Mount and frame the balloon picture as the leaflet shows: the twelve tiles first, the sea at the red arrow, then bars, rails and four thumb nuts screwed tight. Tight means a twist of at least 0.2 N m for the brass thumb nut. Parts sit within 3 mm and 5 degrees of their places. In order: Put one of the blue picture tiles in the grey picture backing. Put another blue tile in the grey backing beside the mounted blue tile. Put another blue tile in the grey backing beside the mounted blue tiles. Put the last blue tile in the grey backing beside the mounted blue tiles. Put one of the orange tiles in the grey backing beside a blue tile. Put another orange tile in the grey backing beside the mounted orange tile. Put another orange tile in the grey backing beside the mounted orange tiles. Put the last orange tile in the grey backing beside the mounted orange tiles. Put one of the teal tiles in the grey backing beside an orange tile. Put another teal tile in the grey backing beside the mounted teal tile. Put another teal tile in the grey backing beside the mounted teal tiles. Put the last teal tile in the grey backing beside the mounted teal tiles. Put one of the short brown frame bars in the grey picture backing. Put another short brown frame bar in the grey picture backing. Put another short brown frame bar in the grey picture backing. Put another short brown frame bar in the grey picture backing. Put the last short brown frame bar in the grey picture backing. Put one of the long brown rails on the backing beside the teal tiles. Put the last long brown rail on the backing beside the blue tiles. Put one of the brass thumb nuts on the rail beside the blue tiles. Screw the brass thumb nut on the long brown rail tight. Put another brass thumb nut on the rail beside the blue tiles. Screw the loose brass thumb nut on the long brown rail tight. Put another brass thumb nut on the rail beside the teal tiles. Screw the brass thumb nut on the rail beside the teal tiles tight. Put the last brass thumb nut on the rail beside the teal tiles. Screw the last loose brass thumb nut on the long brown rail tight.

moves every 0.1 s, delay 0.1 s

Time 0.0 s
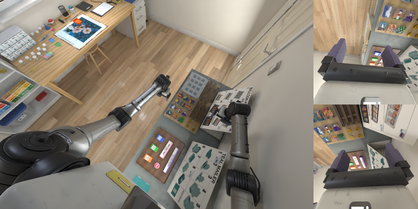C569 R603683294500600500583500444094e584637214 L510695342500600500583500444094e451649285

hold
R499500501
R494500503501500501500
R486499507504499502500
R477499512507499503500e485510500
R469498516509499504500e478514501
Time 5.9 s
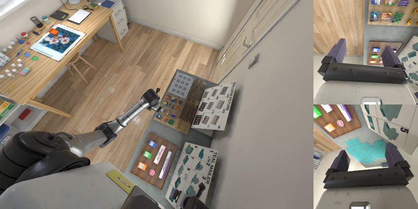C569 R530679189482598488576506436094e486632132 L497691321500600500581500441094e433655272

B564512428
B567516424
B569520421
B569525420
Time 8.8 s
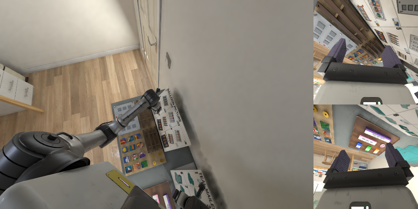C569 R532682185483598487579506438094e491635126 L495694315500600500583500444094e432658264

hold
hold
hold
hold
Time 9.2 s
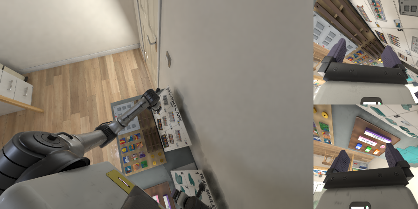C569 R531683188483598487579506439094e490635129 L492695318500600500583500445094e430658266

L493504491500502500460
L485509480500505500460
L474517467500509500460
L468520459500512500500
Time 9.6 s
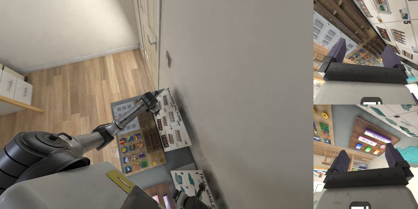C569 R531683188483598487579506439094e490635129 L487698311500600500579500439090e422659261

L463523453500513500461
L462523452500513500500
L462523451500513500500
L462523452500513500500
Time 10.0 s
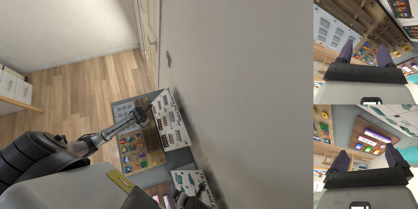C569 R531683188483598487579506439094e490635129 L472707291500600500567500425054e403655247

L462524451499513500500
L462524452499513500500
L463523452500513500500
L463523452500514500500
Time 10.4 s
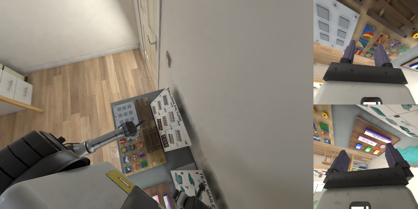C569 R531683188483598487579506439094e490635129 L456717271500600500552500414051e386647237

L462523452500514500500
L463523453500513500500
L468523458500511500500
L474523466500509500500
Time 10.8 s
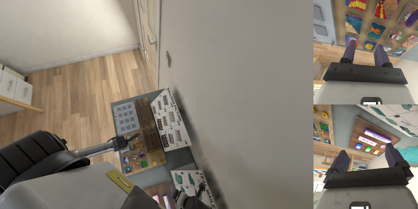C569 R531683188483598487579506439094e490635129 L441727252500600500535500406051e375639230

L485522480500505500500
L493519492500502500500
L499512499
hold
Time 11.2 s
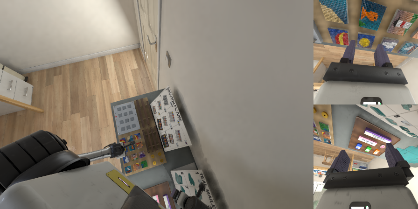C569 R531683188483598487579506439094e490635129 L437734247500600500530500405051e375638229

hold
hold
L500508500500499500500
L500516500500497500500
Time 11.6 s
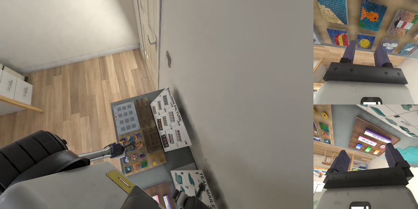C569 R531683188483598487579506439094e490635129 L437735247500600500531500405051e375639228

L500518500
L500514501
L499508500
L500503500
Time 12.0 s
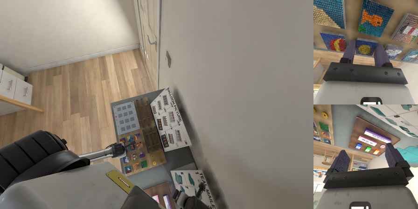C569 R531683188483598487579506439094e490635129 L437741247500600500533500406051e378641228

hold
hold
L500500500500500500460
L500500500500500500460
L500500500500500500460
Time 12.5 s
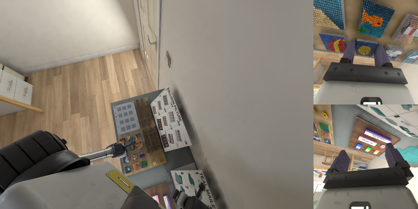C569 R531683188483598487579506439094e490635129 L437741247500600500533500406046e378641228

L500500500500500500460
L500500500500500500490
L500500500500500500490
L500494500500500500490
L500482500
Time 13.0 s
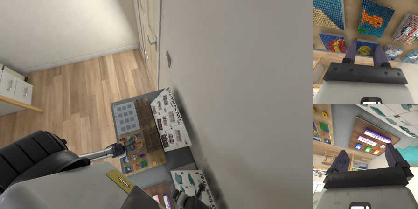C569 R531683188483598487579506439094e490635129 L437741247500600500533500406044e378641228

L500472511
L500468530
L501475551
L502487563500501500500
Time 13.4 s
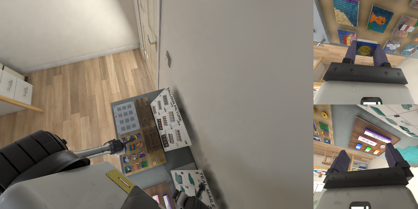C569 R531683188483598487579506439094e490635129 L437729258500600500533500406044e373638235

L502497567
L501500567500501500500
L501500567500501500500
L501499568
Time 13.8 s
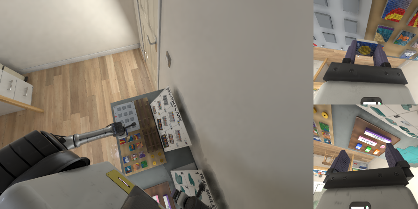C569 R531683188483598487579506439094e490635129 L438729285500600500531500405044e376640253

L502499568500501500500
L502500567
L501500567500501500500
L501500567
